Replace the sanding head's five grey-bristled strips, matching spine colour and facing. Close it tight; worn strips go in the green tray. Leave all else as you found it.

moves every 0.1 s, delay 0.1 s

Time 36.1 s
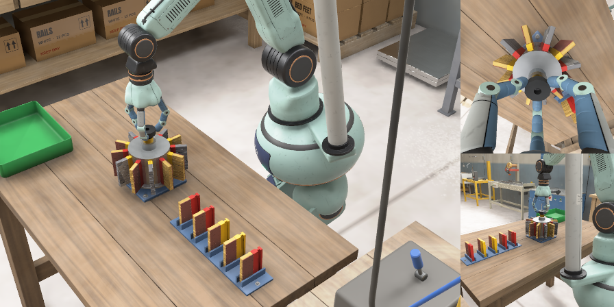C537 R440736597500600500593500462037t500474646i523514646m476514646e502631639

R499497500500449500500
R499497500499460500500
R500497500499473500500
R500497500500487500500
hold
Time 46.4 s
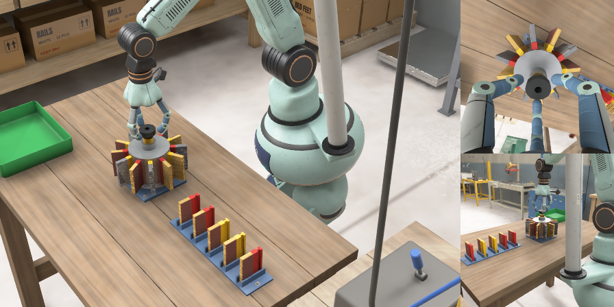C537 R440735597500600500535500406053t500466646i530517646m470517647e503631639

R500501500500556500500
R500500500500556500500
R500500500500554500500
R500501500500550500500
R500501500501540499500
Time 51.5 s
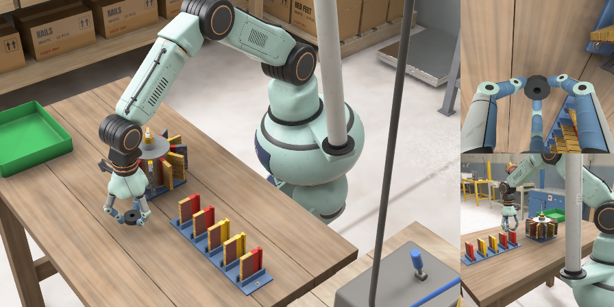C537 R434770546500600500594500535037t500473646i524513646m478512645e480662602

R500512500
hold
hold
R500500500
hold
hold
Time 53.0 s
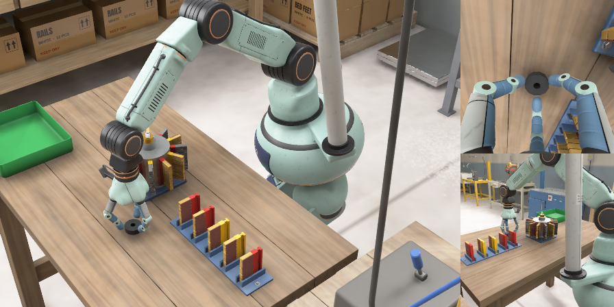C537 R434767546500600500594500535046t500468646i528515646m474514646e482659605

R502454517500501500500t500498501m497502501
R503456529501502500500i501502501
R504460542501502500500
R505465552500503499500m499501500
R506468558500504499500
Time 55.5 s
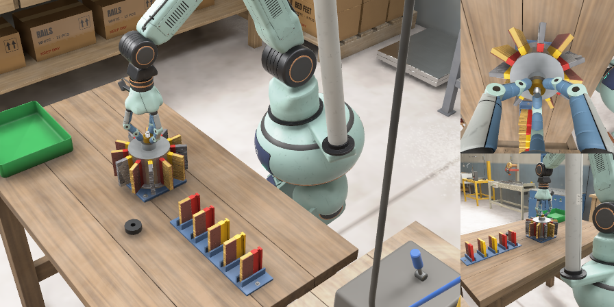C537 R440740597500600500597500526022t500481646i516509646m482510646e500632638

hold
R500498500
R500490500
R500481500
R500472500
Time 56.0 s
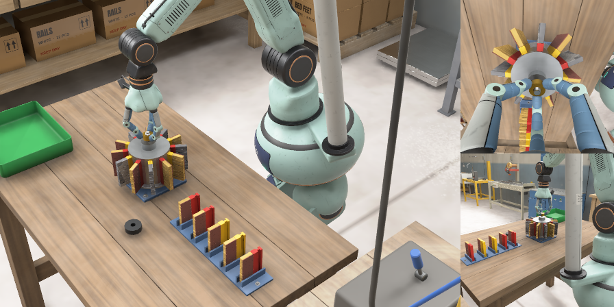C537 R440736597500600500597500526022t500481646i516509646m482510646e502631639

R499468502500501500500
R498477509500503500500
R495490517500506500500m511494495
R493507528501509500500t500509496i489493494m512494494
R491521537501513500500t500510495i487492493m513493493
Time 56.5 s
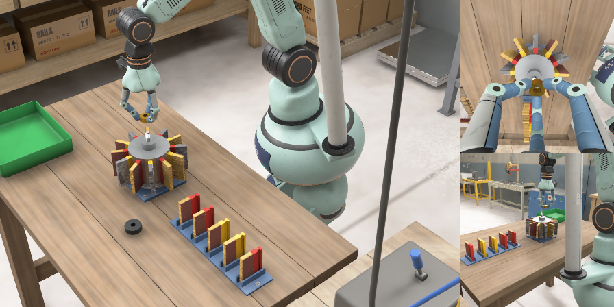C537 R438728605500600500598500517022t500481646i516509646m482510646e506629643

R489529544500515500500t500512495i486492493m515492493
R488531548500516500500
R488532549500517500500t500511495
R488533549501517500500m515491492
R489533549501517501500
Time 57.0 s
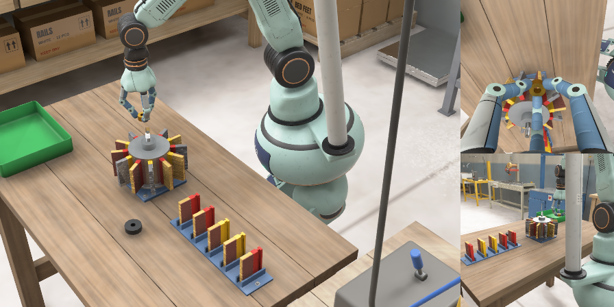C537 R432745630501600499599499487022t500482646i516510646m482510646e499631646

R489534547501516501500
R491536538501513501500
R493538528501510500500
R496538518501506500500
R498535510501503501500
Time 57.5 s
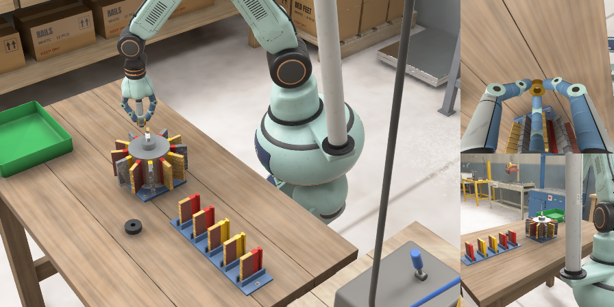C537 R427765648501600500594499466022t500482646i516510646m482510646e485638649

R499528504
R500522501
R500512500
R500504500500500500500
R500500500
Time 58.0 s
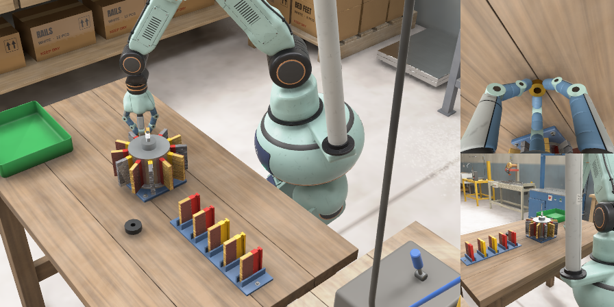C537 R427774649500600500594500465022t500482646i516510646m482510646e479643649

hold
Rt500508497i490493495m512494495
Rt500503499i496498499m504498499
Rt500499500i501501500m499500500
R500499500t500497500i503502500m497501500
R500497500t500495500i504502500m496502500
R500488500t500485500i513507500m488507500
R500478499t500487500i511506500m490506500
R500467496t500491500m493505500
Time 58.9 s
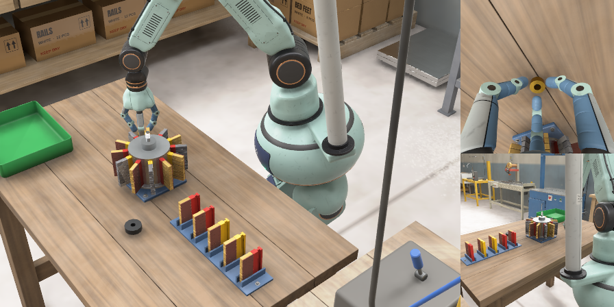C537 R427769649500600500594500465046t500468646i526515646m473515646e482640649

R501460492
R504456485
R506456477
R508460467
R510464457
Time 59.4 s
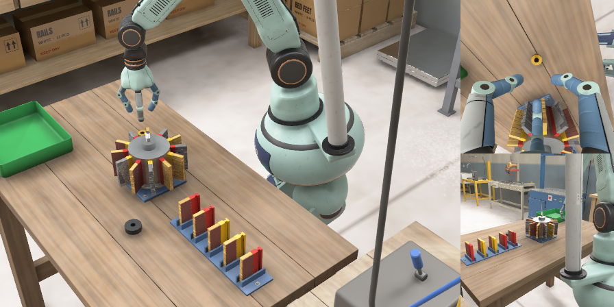C537 R429746639499600500594501465053t500466646i529517646m470517646e498631647

R512470449
R513475445
R513476443
R514479444
R512490451
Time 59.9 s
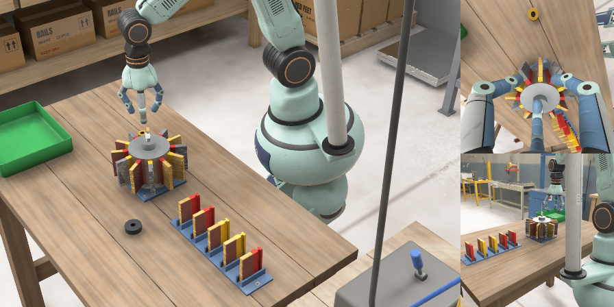C537 R437732610499600501593501465053t500466646i529517646m470517646e506629644

R509503460
R506519474
R503529486
R502530494
R500523498
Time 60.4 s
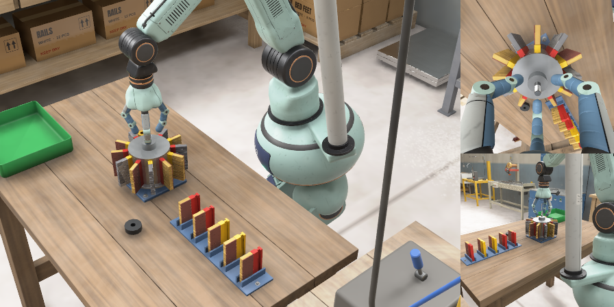C537 R440741597500600500594500465053t500466646i529517646m470517646e500632638

R500513500
hold
hold
hold
Rt500511500i491494500m510494500
R501501500
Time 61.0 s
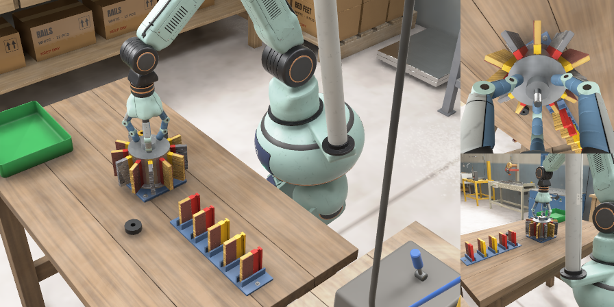C537 R440744597500600500594500465052t500466646i529517646m470517646e499633637

Rt500511500i490494500m510494500
Rt500500499i498499499m502499499
Rt500506497i492496496m510495495
Rt500512494i485492492m517490491
Ri484491492m518490491
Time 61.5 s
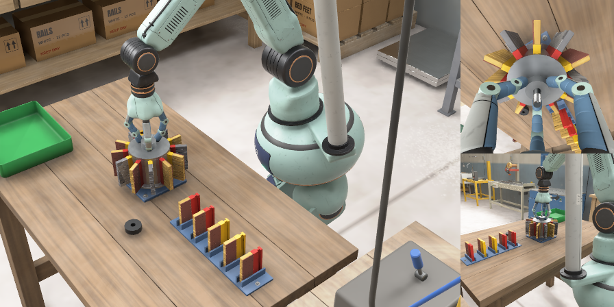C537 R440745597500600500594500465035t500475646i522512646m477513646e499633637

hold
R500497500i485492493
R500488500i485493493
R500477500
R500466500m516490492
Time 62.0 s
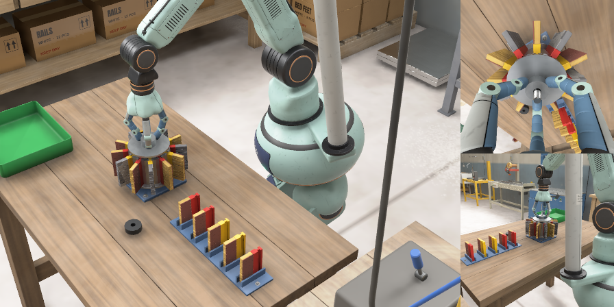C537 R440740597500600500594500465034t500475645i522512645m477513646e501631638

R499459500
R495463501
R489473501t500513494i482492491m519489490
R476492503t500516493i480490489m522488488
R463511505t500518492i477489488m524487487
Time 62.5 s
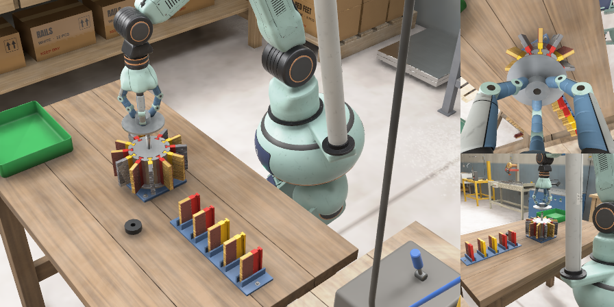C537 R435725598500600500593500465034t500476645i521512645m477513646e503630640

R451523507t500517492m524486486
R444529508
R442531508
R443533508
R449536507
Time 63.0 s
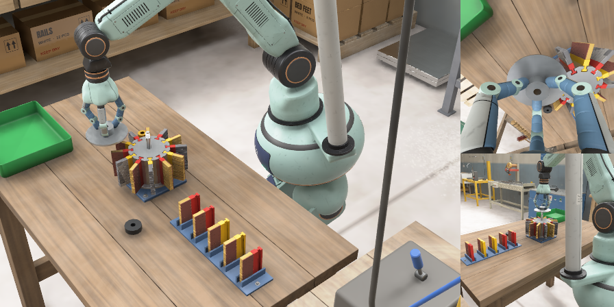C537 R406740602501600500594499465033t500476645i521512645m477512646e479645633

R457539506
R468541505
R478541503
R486541502
R492539501
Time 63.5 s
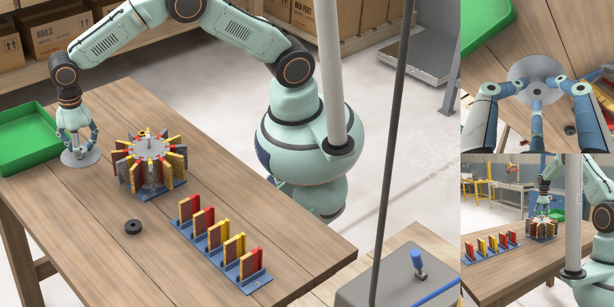C537 R390762604501600500594500465033t500476645i521512645m477512646e463662630

R497532501
R499523500
R500513500
hold
hold
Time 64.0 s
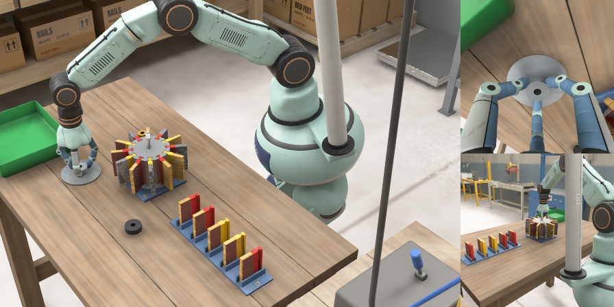C537 R389772604500600500594500465033t500476645i521512645m477512646e460668629

Rt500512495i482492492m519490491
Rt500504499i494497498m507496498
R501499500t500499500i501500500m499500500
R500497500t500497500i503501500m497501500
R500488500t500497500i503502500m497502500
R500478500
R500475500i502502500
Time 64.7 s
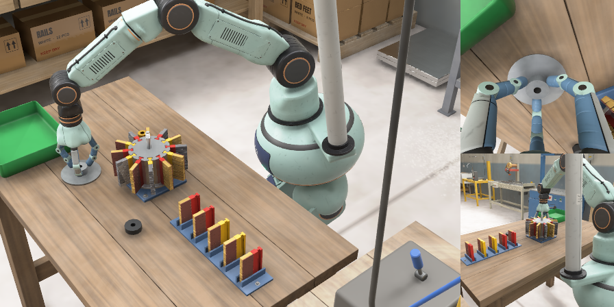C537 R389769604500600500594500465041t500472645i525513646m474514646e462665630

R500478500t500497500i502502500m499501500
R500487499t500497501i502502501
Rt500497501i502502501m499501500
Rt500498501
hold
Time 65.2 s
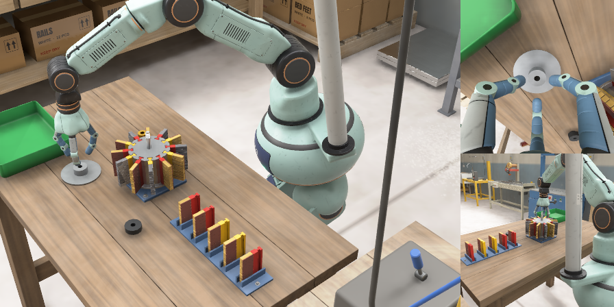C537 R389761604500600500594500465047t500469646i527516646m473516646e463663630

R500498500t500505500i495497500m504498500
R501490500t500502500i498499500m502499500
R504479500501498500500t500509497i489494496m511494496
R514467499502493501500t500505500i496498500m503498500
R527461498503488502500m502499501
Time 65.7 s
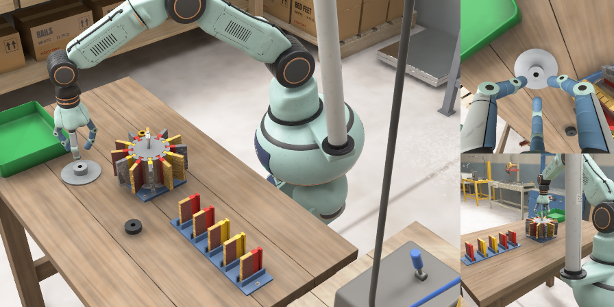C537 R392753604499600501595502469031t500476645i520512645m480512644e467657631

R543464497505483503500t500501502i499500502m500500503
R553471495507478504500t500502501i498499501m502499501
R558475495507476505500t500504498i495497498m505497498
R559477495506476505500t500513495i485491493m515491493
R560477496506475506500t500501500i500499500m501499500
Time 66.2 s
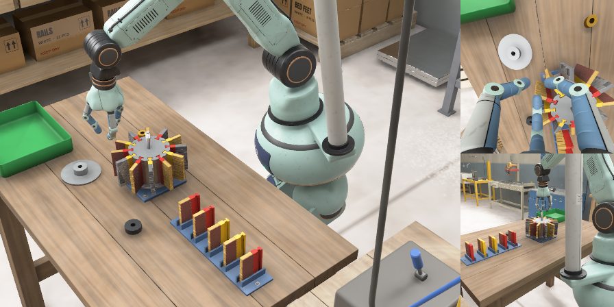C537 R419737602487599509599512508021t500481645i515509645m484509645e493636635

R559477496505476506500t500497502
R559477496504476507500
R558480497504476507500
R555489497503477506500i501501501
R548501497502480505500
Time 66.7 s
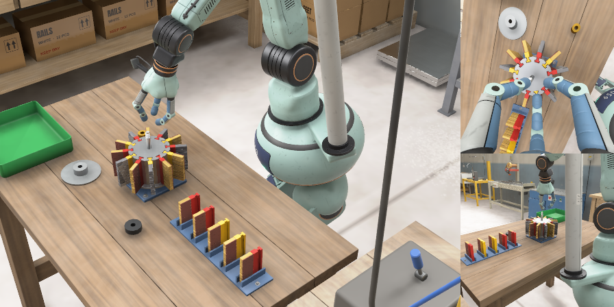C537 R450727601469595507583523551026t500479647i518510646m482510646e520625651

R536516497501485504500
R525528498500490502500
R514532499500494501500
R506532500
R502529500500499500500
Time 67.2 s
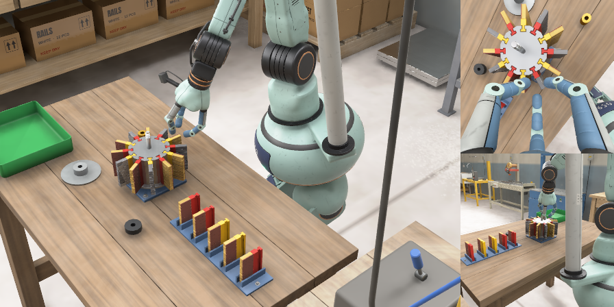C537 R462740600463593502571527565027t500479647i519511647m482510646e521625652

R501528500
R501525500
R500520500
R500512500
hold
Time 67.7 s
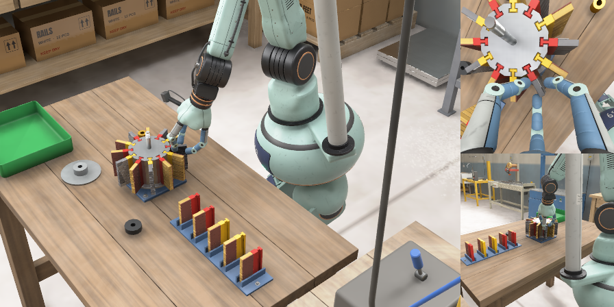C537 R462751600463593502571527565027t500479647i519511647m482510646e514626644

hold
hold
R500499499t500505500i495497500m504498500
R499498497
Rt500505500i495497500
Rt500505500i495497499m504498500
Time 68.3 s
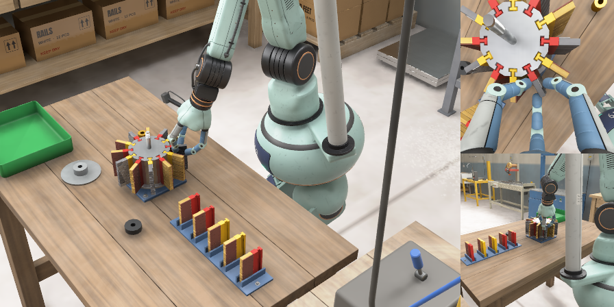C537 R462751599463593502571527565019t500483647i515509647m484509646e514626644

Rt500505500i499499499m504498500
Rt500506500m504498500
Rt500500499m505498499
Rm505498499
Ri498499499m505498500
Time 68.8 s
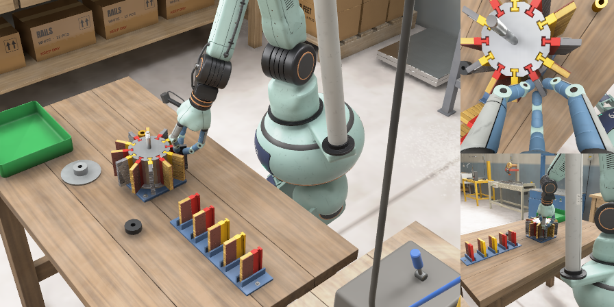C537 R462751599463593502571527565014t500486647i516509647m488506647e514626644

Rm505498500
hold
Rm506497499
Rt500502499i495498498m505498497
Rt500506497i490495495m510495494
Rt500509496i485492492m514493491
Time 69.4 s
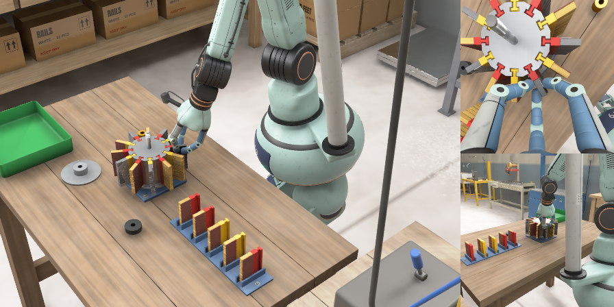C537 R462751599463593502571527565011t500486646i516509647m492503647e514626644

Rt500509496i484491492m514494491
R500498500t500507497
R500489500i485492492m512497493
R500478500
R500467500
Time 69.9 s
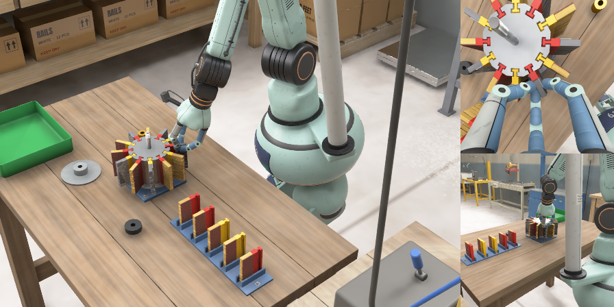C537 R461748599463593502571527565007t500489645i515508647m493500645e517625648

R500460500
R500457500
R499458500500501499500
R496463500500506499500i486491492m513498494
R491471500500514500500
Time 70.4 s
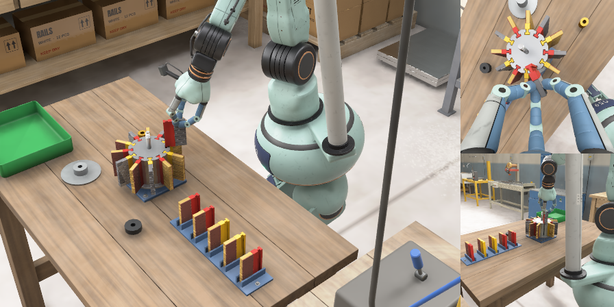C537 R461726599463593502572527564007t500489645i515508647m493500645e526624659

R481485501501527500500
R473497503501538500500
R467504503501546500500
R466505504501548501500
R465505505501549501500m513499493
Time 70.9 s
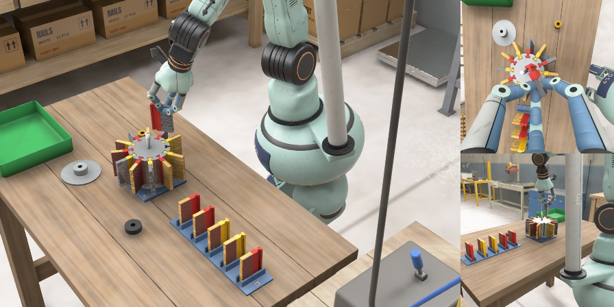C537 R449721601473593523596526508007t500489645i515508647m494500646e514626644

R465505505501549501500
R465506505501550500500
R464506505501550500500
R464505506501549501500
R464505507501549501500
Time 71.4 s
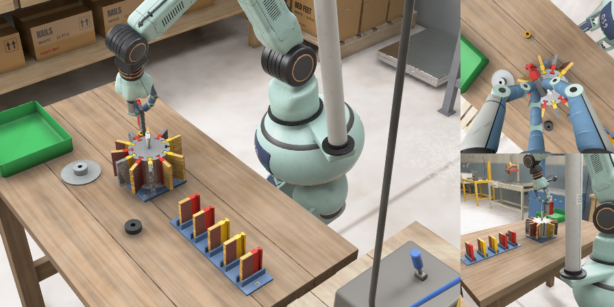C537 R431724604503593537564526428006t500489645i515508647m494500645e491638630

R465505507500549500500
R465505507500550500500m513500494
R465505508501549500500
R466505508501549500500
R466505508500548501500
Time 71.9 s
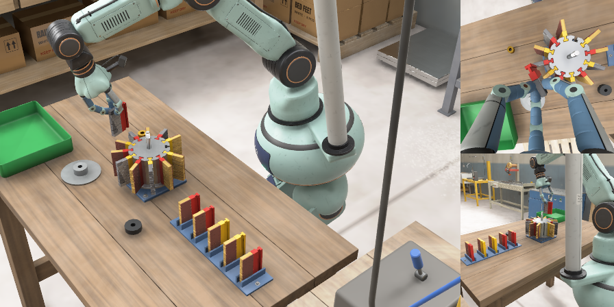C537 R412726607532593520479527406006t500489645i515508647m494501646e469656629

R466505508500548501500
R466505508500550500500
R467505508500550500500
R468505508500550500500
R467505508500550500500
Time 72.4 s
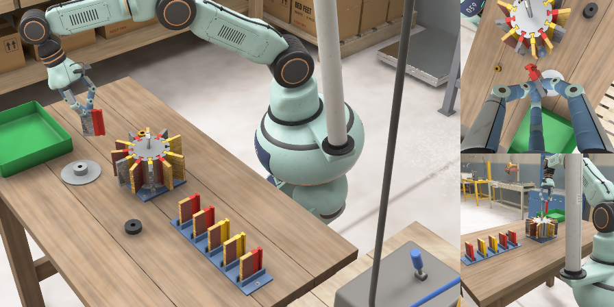C537 R395729610535593487413527459006t500489645i515508647m494501646e457669638

R467505507500550501500
R468504506500549501500i485492492m512496492
R469504507500550501500
R468505507500550501500
R468504506501550501500
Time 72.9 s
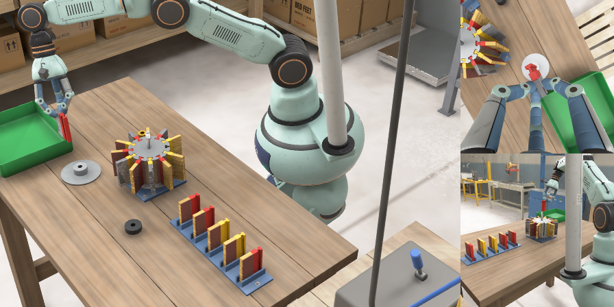C537 R376731614511593465416527546006t500489645i515508647m494500645e456668645

R468504505501550501500
R469505505501550501500
R469504505501550501500
R470504504501548501500
R471504503501544501500
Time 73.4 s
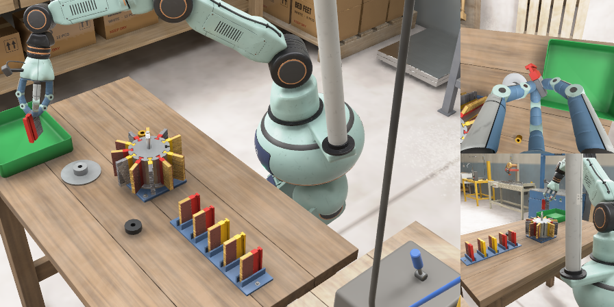C537 R358734617479593471487527595006t500489645i515508647m494500645e457667644

R478502501501534501500i486491492m513497493
R486502501501522502500
R493500500501511502500
Rm513498493
hold
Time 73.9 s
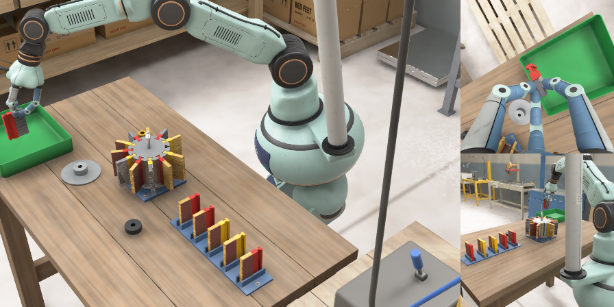C537 R349735618467593483530527591006t500489645i515508647m494500645e455670641

hold
R501508498500501501500
R503517497500502502500
R502528498500501502500
R501536500
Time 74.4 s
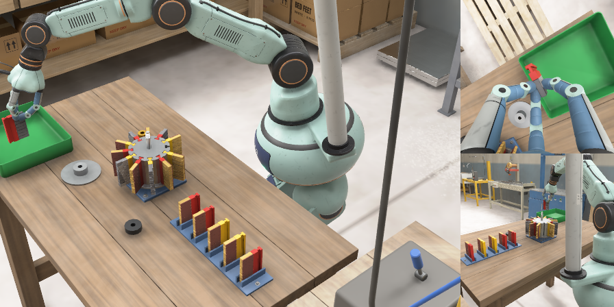C537 R350740617465592484531528591006t500489645i515508647m494500645e456669641

R501539500
R500534500
R500525500
R500516500
R501508500
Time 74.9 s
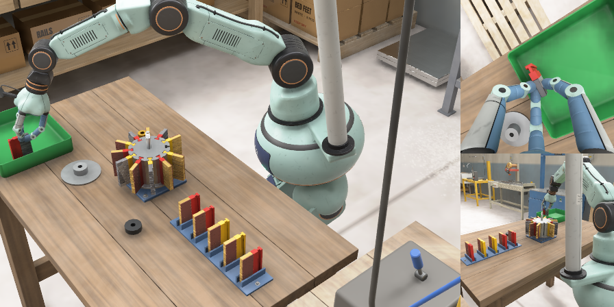C537 R350757617464592484531528591006t500489645i515508647m494500645e454674640

hold
R500503500
Rm512499494
R500500500500500500500
hold
hold
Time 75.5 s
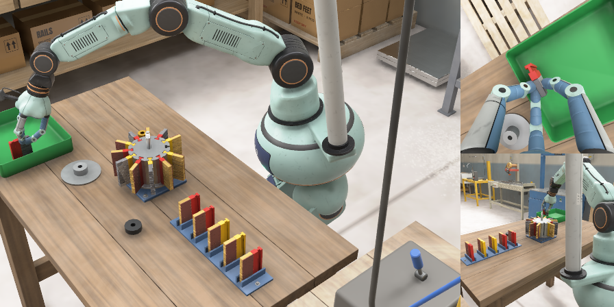C537 R350757617464592484530528591006t500489645i515507647m494500645e454673640

hold
R500502500i487493493m510498495
Rt500502499i495497498m504500498
Rt500499500i501500500m499500500
R500499500t500497500i502501500m497502500
R500489500t500495500i504502500m496503500
R500478500t500485501i511508500m482512501
R501467499500499500500t500484501i512508499m482513501
R504463497500496499500t500488501i506505500m486511501
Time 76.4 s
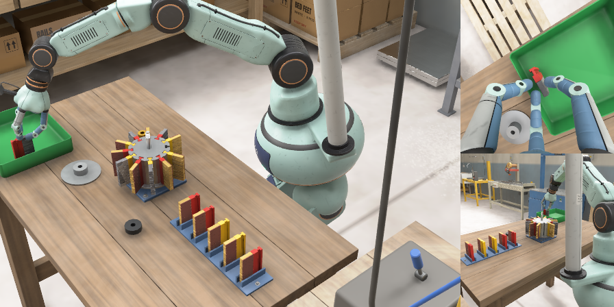C537 R350749617464592484530528591033t500476646i525514647m480509646e456670640

R515472492501488499500i501501500
R526483485501479499500
R538493478500470499500
R546499474501463499500
R549501472501460499500
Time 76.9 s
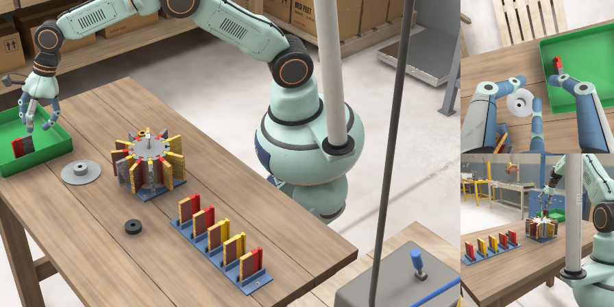C537 R366741608475593472489525596043t500471646i526515647m474514646e464658640

R550501471501459498500
R550501470501459498500
R550501470501459499500
R550501470502459499500
R550500470502459500500
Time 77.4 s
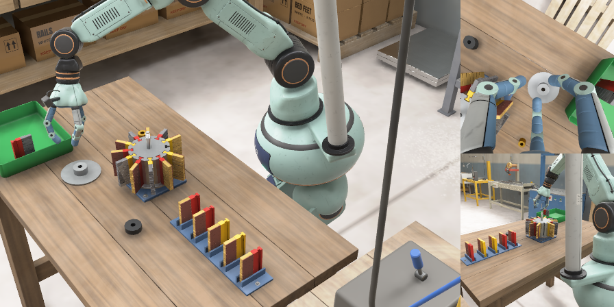C537 R394741592500594466426523563043t500471646i526515647m474514646e471651636

R550501470501460500500
R551501470501459500500
R550501470502459500500
R550501469502459500500
R550502469501460500500
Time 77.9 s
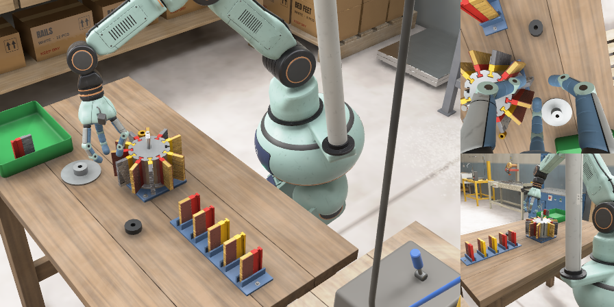C537 R422742577521595478402520495043t500471646i526515647m474514646e479647628

R550501470501460501500
R551501470500460501500
R550501470500461501500
R551501470500460501500
R550501470500460501500
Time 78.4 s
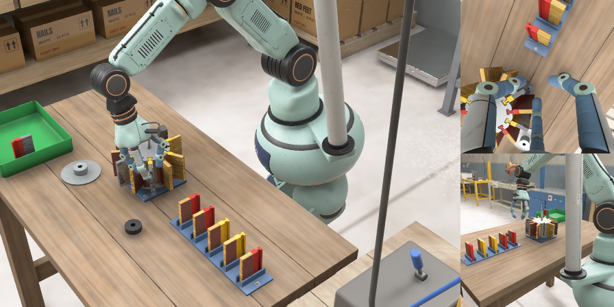C537 R450743561527596498432518429043t500471646i526515647m474514646e488645618

R543503475500466501500
R534507480499474501500
R522514488499484500500
R511518494500492499500
R503512498
